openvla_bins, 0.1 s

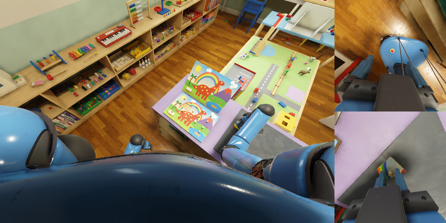R 535 97 806, 0 46 89, 97 -21 11, 28. L -169 266 823, 0 46 89, 99 10 -5, 94. Base. Camera 1580, 0 -46 -89

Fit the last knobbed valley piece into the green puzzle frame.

128 129 130 128 128 128 77 128 128 128 128 128 128 255 128 128 128
